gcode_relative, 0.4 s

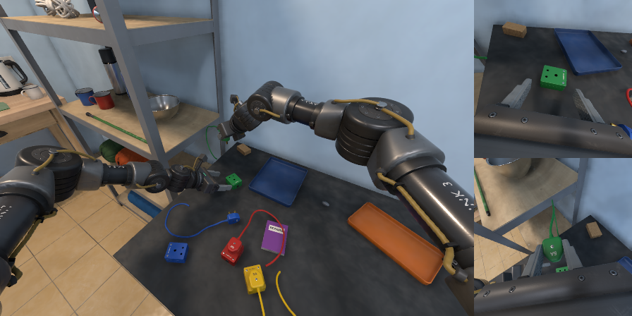R 754 74 1031, 57 43 -70, 60 -80 1, 37. L 679 86 852, 50 -66 -56, -80 -60 0, 82. Base. Camera 135 4 1430, 77 3 -64, 4 -100 0

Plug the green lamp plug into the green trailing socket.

T1 G91 G1 X-5.7 Y-3.6 Z-48.3 A0.0 B0.3 C0.3 S26.8
T2 G91 G1 X16.5 Y-22.7 Z-27.7 A0.0 B0.0 C0.4 S41.9
